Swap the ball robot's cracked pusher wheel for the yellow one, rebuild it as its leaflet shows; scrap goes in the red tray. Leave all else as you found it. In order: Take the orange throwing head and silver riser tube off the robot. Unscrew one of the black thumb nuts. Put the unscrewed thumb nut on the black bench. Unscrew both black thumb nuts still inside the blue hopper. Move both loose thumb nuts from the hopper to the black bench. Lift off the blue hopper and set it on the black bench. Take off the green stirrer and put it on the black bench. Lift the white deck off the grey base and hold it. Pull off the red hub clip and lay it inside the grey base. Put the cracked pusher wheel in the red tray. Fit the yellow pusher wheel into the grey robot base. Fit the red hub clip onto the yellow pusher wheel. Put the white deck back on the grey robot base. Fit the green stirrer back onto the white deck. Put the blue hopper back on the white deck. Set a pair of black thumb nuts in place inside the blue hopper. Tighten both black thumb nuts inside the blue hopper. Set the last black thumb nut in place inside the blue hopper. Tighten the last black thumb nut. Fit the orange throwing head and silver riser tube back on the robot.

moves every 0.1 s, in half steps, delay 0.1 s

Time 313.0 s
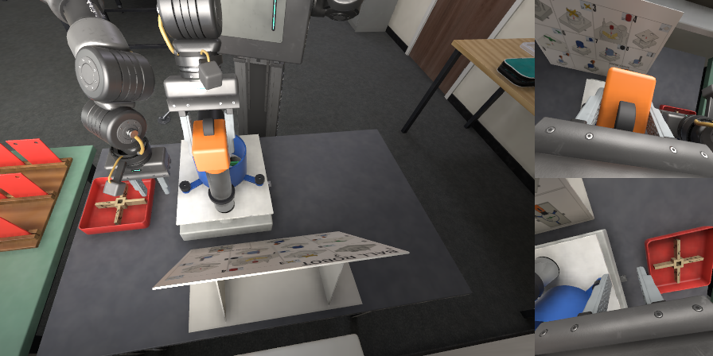C554 R439629329500600500401500484042e414537382 L479587325506591460401500485058e529509378

L503496503
hold
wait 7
L500498500
hold
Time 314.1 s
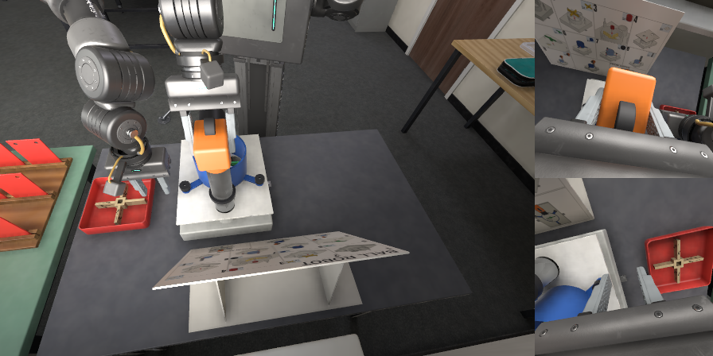C554 R439629329500600500401500484042e414537382 L480587325506591460401500485058e530509378

L502500501
L501500503
L501502503
L499504502
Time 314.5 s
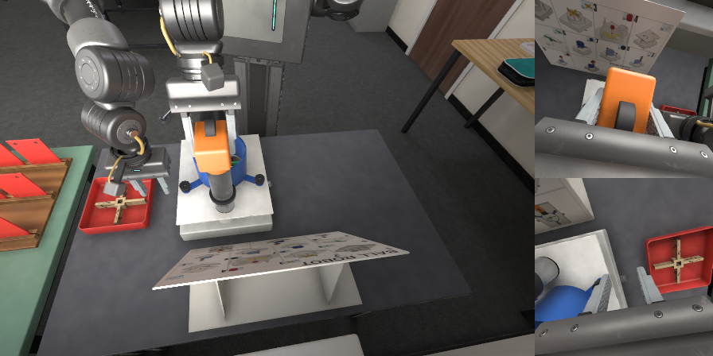C554 R439629329500600500401500484042e414537382 L480588325506591459401500485058e530509378

L499506502
L499508502
L499508502
L501508503
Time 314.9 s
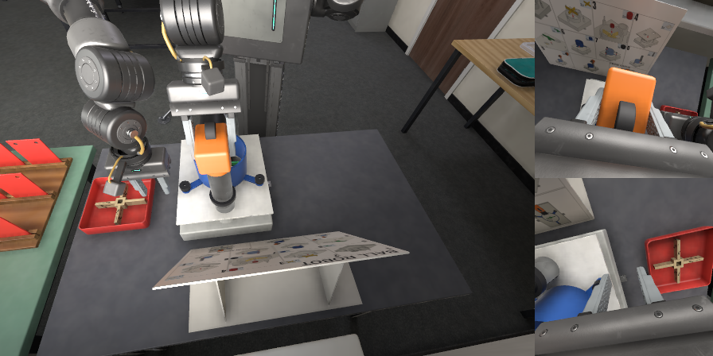C554 R439629329500600500401500484042e414537382 L480590325506591459401500485058e530510377

L501508503
L501508503
L499510502
L499510502
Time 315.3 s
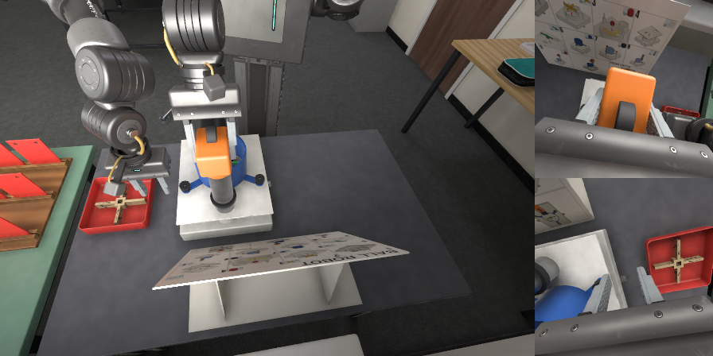C554 R439629329500600500401500484042e414537382 L480592325506591459401500485058e530511376

L499510502
L501508503
L501508503
L501508503
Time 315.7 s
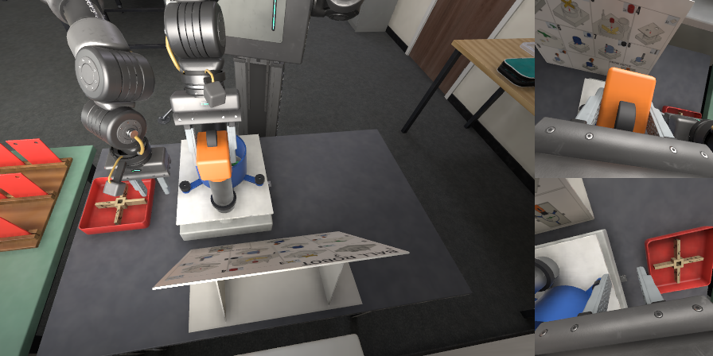C554 R439629329500600500401500484042e414537382 L480594325506591460401500485058e529513375

L499508502
L500508500
L499508502
L501508503
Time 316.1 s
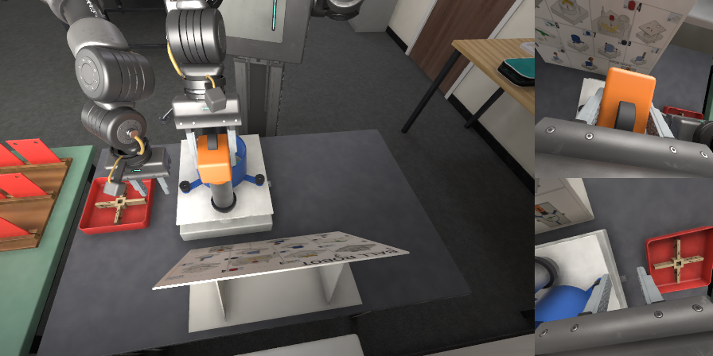C554 R439629329500600500401500484042e414537382 L480597325506591459401500485058e529514375

L501508503
L501508503
L499510502
L499510502
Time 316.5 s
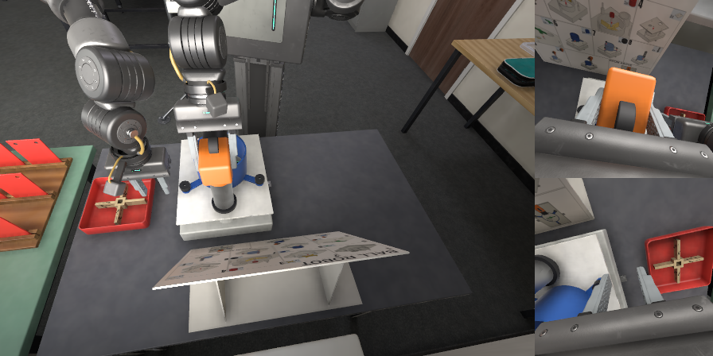C554 R439629329500600500401500484042e414537382 L480599325506591460401500485058e529515374

L499508502
L501506503
L501506503
L501506503
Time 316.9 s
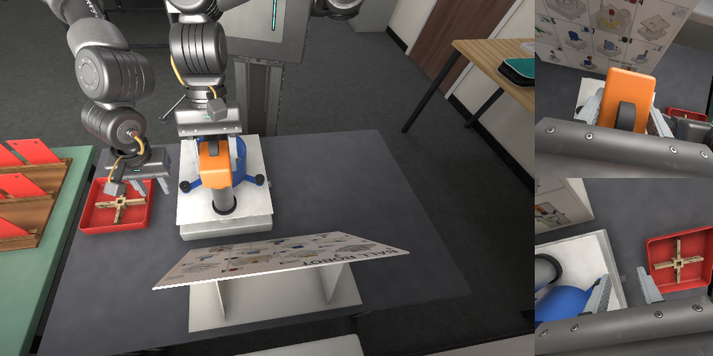C554 R439629329500600500401500484042e414537382 L480601325506591459401500485058e529516373

hold
hold
L500498500500500500500
L500498500
hold
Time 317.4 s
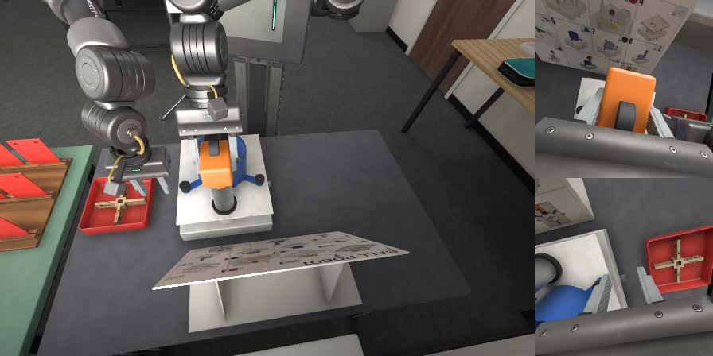C554 R439630329500600500401500484042e414537382 L480601325506591459401500485058e529516373

hold
hold
L499496502
hold
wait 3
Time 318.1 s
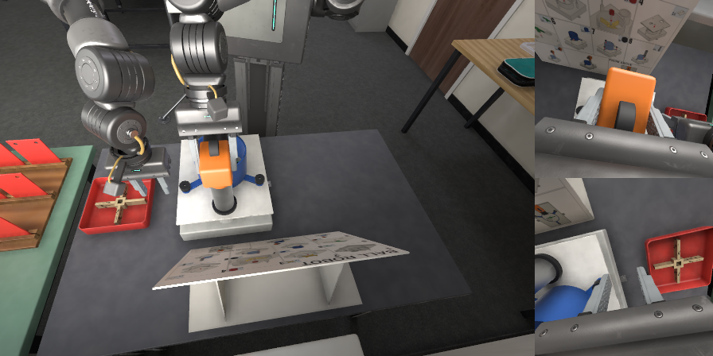C554 R439629329500600500401500484042e414537382 L480601325506591459401500485058e529516373

R490492503500500500518 L502500501500500500530
R475484506
R448470510
R428462513 L499498502
R410450515e428476526 L497494501
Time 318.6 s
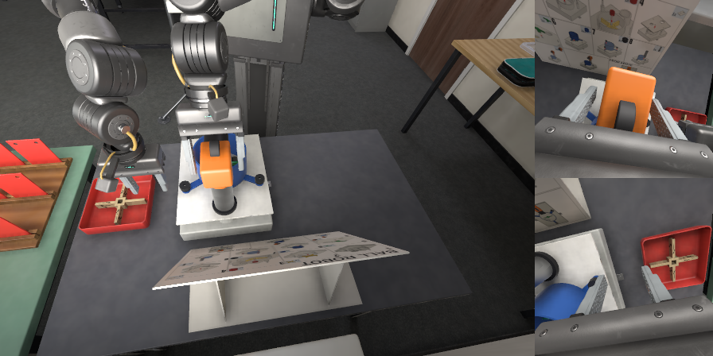C554 R435627329500600500401500484060e410535383 L480601325506591459401500485088e530516373

R407448519e428474530 L497486501
R406446516 L500464500
R414452515 L500442500
R437462512 L504426501502500501500
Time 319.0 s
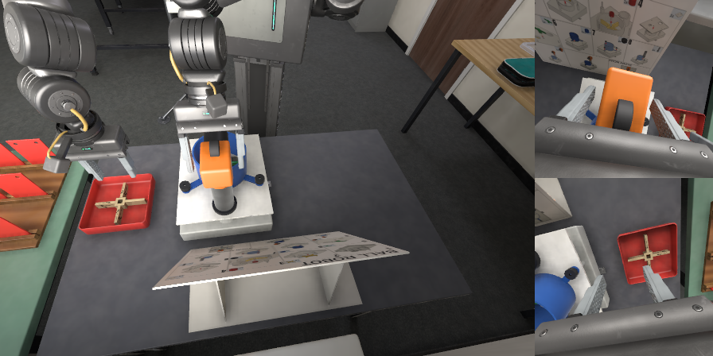C554 R418618332500600500401500484060e397530389 L480598325506591459401500485088e530515374

R459474509 L509426505
R479488505 L525438513e526454524
R491496501 L546456520e541448527
L570478535e569452520
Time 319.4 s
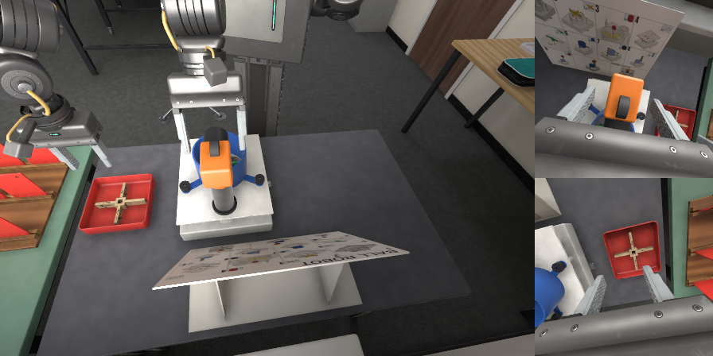C554 R408612334500600500401500484060e391526393 L481585326506591460401500485088e532508378

L591494544e590464510
L599506549500500500500
L597512549
L577512539
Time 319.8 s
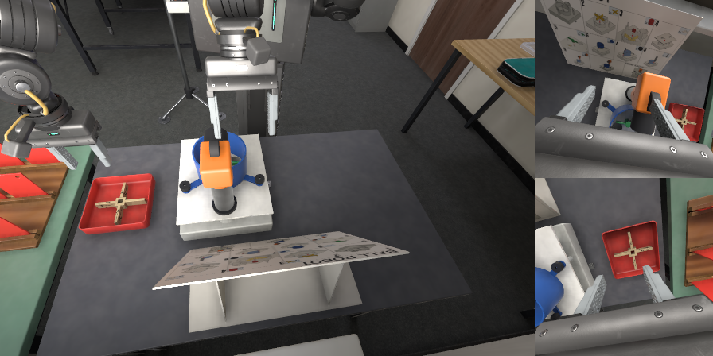C554 R408612334500600500401500484060e391526393 L496582333506591460401500485088e547500381

L550508528
L523504514
hold
L500500500
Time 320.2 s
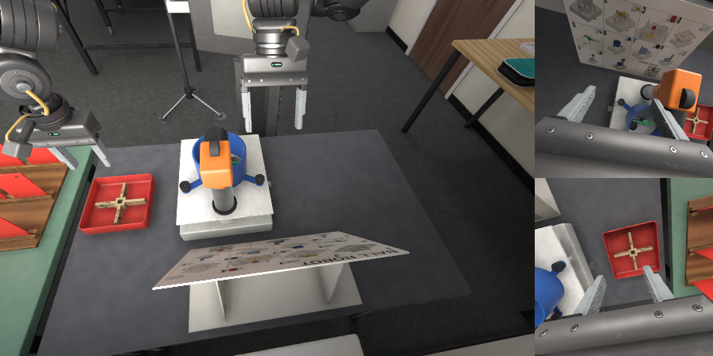C554 R408612334500600500401500484060e391526393 L508584339506591460401500485088e559499381

hold
L502500501
hold
hold
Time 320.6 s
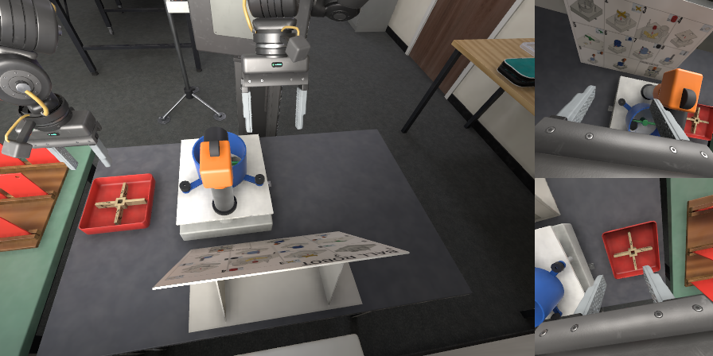C554 R408612334500600500401500484060e391526393 L508584339506591460401500485088e559499381

R500498500
hold
hold
hold
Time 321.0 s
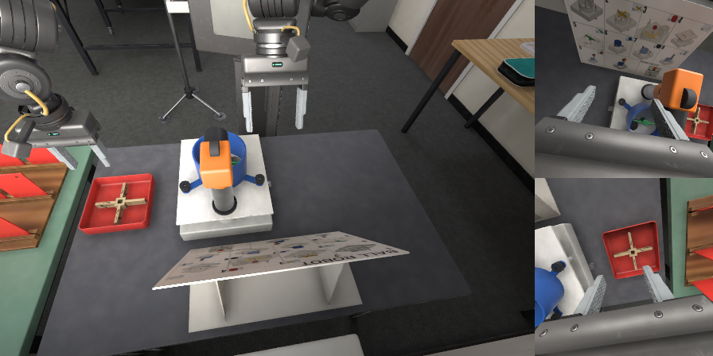C554 R408612334500600500401500484060e392526393 L508584339506591460401500485088e559499381

hold
hold
hold
hold
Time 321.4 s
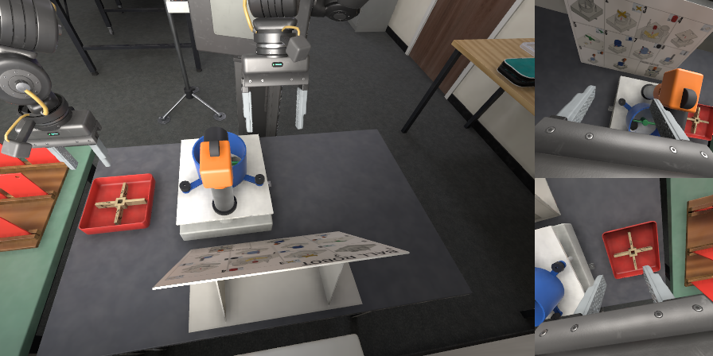C554 R408612334500600500401500484060e392526393 L508584339506591460401500485088e559499381

done
